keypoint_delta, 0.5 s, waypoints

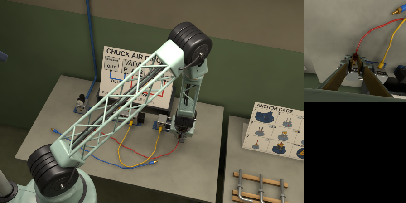R 236 1501 998, 7 94 33, -98 0 21, 15. Base. Camera 1563, 4 77 64, 100 -5 0

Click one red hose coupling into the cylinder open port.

R504499520486500505515500499 B500500500
